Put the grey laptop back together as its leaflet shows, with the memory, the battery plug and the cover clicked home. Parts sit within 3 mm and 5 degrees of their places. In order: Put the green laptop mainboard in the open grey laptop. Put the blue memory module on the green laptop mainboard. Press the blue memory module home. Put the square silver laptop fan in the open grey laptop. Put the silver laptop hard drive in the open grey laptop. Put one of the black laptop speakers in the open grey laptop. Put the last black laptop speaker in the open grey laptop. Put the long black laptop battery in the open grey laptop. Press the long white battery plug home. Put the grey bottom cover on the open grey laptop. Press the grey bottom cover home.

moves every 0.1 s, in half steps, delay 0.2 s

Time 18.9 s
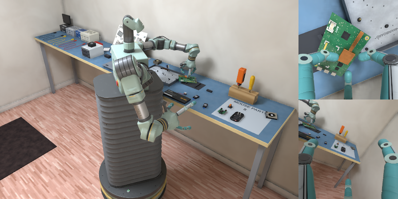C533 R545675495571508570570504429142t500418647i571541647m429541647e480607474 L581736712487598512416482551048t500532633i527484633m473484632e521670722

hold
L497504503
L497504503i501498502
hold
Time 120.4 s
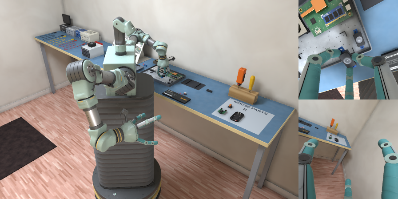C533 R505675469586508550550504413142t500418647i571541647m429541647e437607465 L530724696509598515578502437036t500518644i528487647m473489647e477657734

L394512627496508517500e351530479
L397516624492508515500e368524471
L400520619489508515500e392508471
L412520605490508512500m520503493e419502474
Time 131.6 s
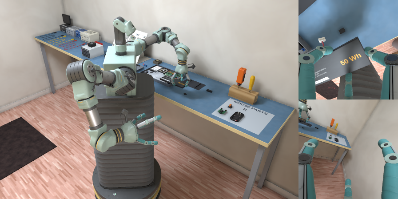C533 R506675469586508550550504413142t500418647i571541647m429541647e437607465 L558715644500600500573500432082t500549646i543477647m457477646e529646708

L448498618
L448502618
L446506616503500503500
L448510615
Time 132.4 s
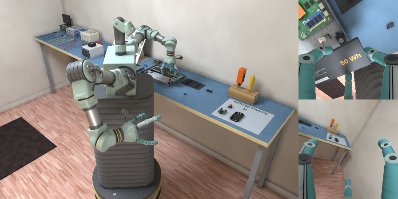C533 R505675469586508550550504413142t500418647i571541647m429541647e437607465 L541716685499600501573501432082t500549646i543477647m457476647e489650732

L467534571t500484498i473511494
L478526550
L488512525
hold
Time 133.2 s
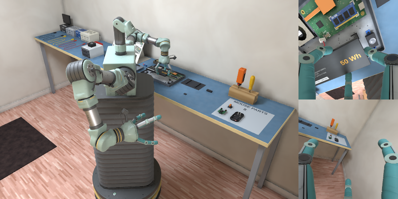C533 R506675470586508550550504413142t500418647i571541647m429541647e438607465 L532725706499600501573501432082t500549646i543477647m457476647e470658735

L499496499501500501500
L499498499
L499506499504500499500
L500516500506500497500
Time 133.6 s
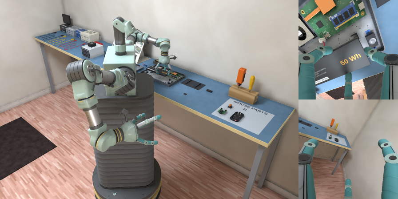C533 R506675470586508550550504413142t500418647i571541647m429541647e438607465 L532725706499600501573502432082t500549646i543477647m457476647e470658735

L500534503509500495500
L501546504510500493500
L500550503
L501540501504502496500i472511493
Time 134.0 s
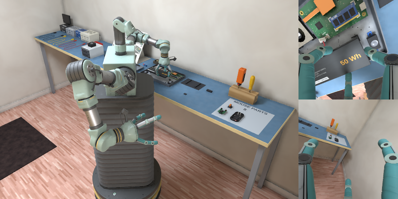C533 R505675470586508550550504413142t500418647i571541647m429541647e438607465 L533729706501600504573503432082t500549646i543477647m457476647e470658735

L500528500
L497518500501500499500
L497510500
L497506500t500488499i479509496m522509496
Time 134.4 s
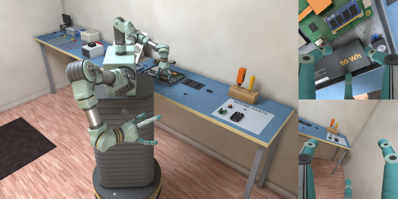C533 R506675470586508550550504413142t500418647i571541647m429541647e438607465 L533736707503600507573502432082t500549646i543476647m457476646e472659735

Lt500496500i493503500m508503500
Lt500501500i501500500m499500500
Lt500502500i502499500m498499500
Lt500503500i502498500m498499500
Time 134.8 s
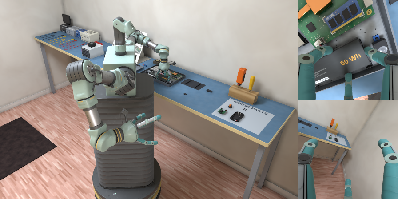C533 R505675469586508550550504413142t500418647i571541647m429541647e438607465 L533738707503600507573502432084t500549647i544476647m456476647e472659735

Lt500503500i502498500m498498500
hold
Lm497498500
hold
L499496501497500503500m497497500
L499494501491500508500m496497499
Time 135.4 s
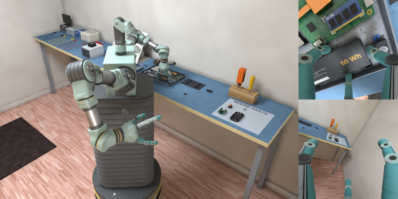C533 R506675469586508550550504413142t500418647i571541647m429541647e438607465 L533738707503600507573503432090t500554647i547474647m455476647e472659735

L500492500485500513500
L499490499482500516500m497498499
L496490496482500513500m499499500
L493492493488500511500m500501500
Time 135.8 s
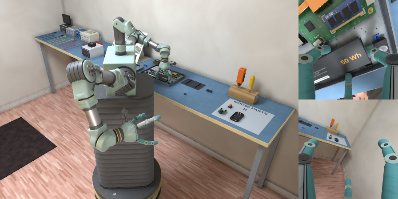C533 R505675470586508550550504413142t500418647i571541647m429541647e438607465 L533737707497600502573503432092t500554647i547474647m452473646e473659735

L489494488m501501501
L486496488497500503500
L488498490i498501500
L489498491m497501500
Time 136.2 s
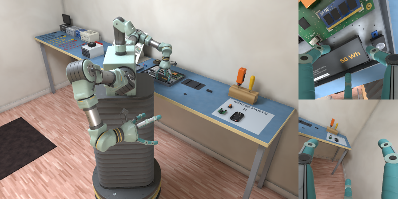C533 R506675470586508550550504413142t500418647i571541647m429541647e438607465 L532736705491600495573503432092t500554647i548474647m455473646e475658735

Lm494501500
Lm492501500
L496494498m490501500
L497486500501500499500i499500500m489501500
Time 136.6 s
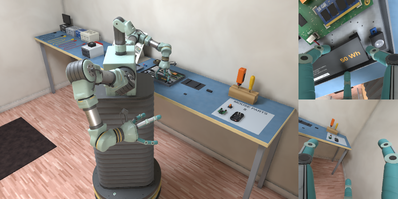C533 R506675470586508550550504413142t500418647i571541647m429541647e437607465 L531736704491599494573502432088t500554647i547474647m460474646e474658735

L501470504505500493500m488501500
L508458509508500488500m497499500
L511456512509498486500i500499500m503499500
L508464512508498488500
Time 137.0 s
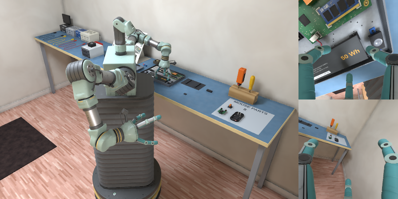C533 R505675469586508550550504413142t500418647i571541647m429541647e437607465 L531733705493600496573502431093t500554647i546474647m449475647e473658735

L504478507506500492500m504499500
hold
L500496500
hold
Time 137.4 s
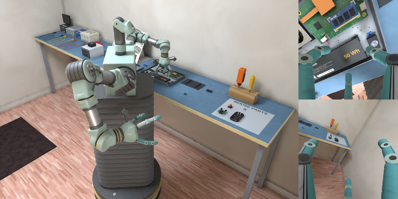C533 R505675469586508550550504413142t500418647i571541647m429541647e438607465 L533728706500600500573500432092t500554647i546474647m453473647e470658735

hold
Lt500501500i501499500m499499500
Lt500508502i507496502m493496502
Lt500519502i516491502m484491502
Lt500521501i521488500m479488500
Lt500517499i517490498m483490498
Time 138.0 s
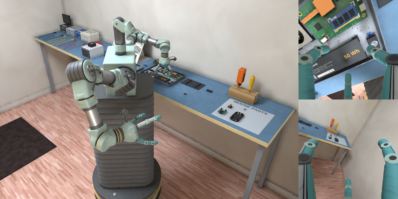C533 R506675469586508550550504413142t500418647i571541647m429541647e438607465 L533728706500600500573500432101t500559648i551471648m449470648e470658735

Lt500511498
Lm496498499
hold
hold
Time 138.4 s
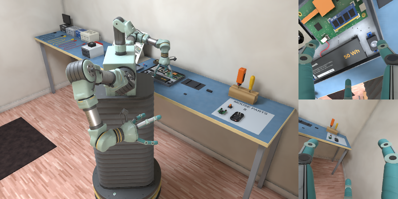C533 R506675469586508550550504413142t500418647i571541647m429541647e438607465 L533728707500600500573500432142t500580647i570460647m430459647e470658735

L497498503500494500500t500488500i493504500m507504500
L500498506500488500500i490506500m510506500
L500498508500478500500t500489500i490506500m510506500
L502498511500470500500t500493499i491505499m509505499
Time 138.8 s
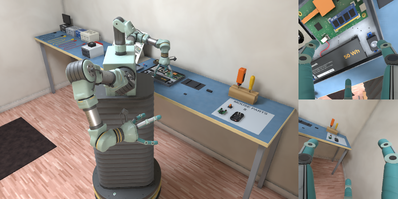C533 R506675469586508550550504413142t500418647i571541647m429541647e438607465 L533728707500600500574500433137t500575647i566462647m433461647e470658735

L501498513500464500500t500494500i491505500m509505500
L501498516500460500500t500495500i490505500m510506500
L501498516500460500500t500495500i490506500m510506500
L502498517500460500500t500493500i490506500m510506500
